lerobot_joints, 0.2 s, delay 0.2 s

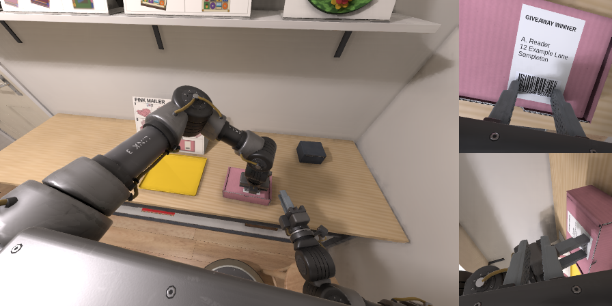R joints 12 35 -86 134 69 -23 -93, 413 -127 177, 94 33 -12, -11 -4 -99, 16. L joints 89 -8 -119 92 -62 -12 9, 471 -20 78, 18 0 -98, -1 -100 0, 44. Torso joints 809. Base. Head 11 49. Camera 126 15 703, 65 13 -75, 19 -98 0
{"right_j1.pos": 11.5, "right_j2.pos": 35.4, "right_j3.pos": -86.4, "right_j4.pos": 133.6, "right_j5.pos": 69.2, "right_j6.pos": -22.7, "right_j7.pos": -93.0, "right_grip.pos": 15, "left_j1.pos": 89.1, "left_j2.pos": -7.6, "left_j3.pos": -119.2, "left_j4.pos": 91.6, "left_j5.pos": -62.4, "left_j6.pos": -11.7, "left_j7.pos": 8.7, "left_grip.pos": 40, "t1.pos": 809.5, "forward.pos": 0.0, "left.pos": 0.0, "turn_left.pos": 0.0, "pan.pos": 11.2, "tilt.pos": 48.7}

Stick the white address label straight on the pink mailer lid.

{"right_j1.pos": 11.4, "right_j2.pos": 35.3, "right_j3.pos": -86.4, "right_j4.pos": 133.8, "right_j5.pos": 69.3, "right_j6.pos": -22.6, "right_j7.pos": -93.4, "right_grip.pos": 51, "left_j1.pos": 93.0, "left_j2.pos": -4.8, "left_j3.pos": -116.5, "left_j4.pos": 98.3, "left_j5.pos": -65.1, "left_j6.pos": -10.6, "left_j7.pos": 11.8, "left_grip.pos": 76, "t1.pos": 809.2, "forward.pos": -0.1, "left.pos": 0.0, "turn_left.pos": 0.0, "pan.pos": 11.2, "tilt.pos": 48.7}
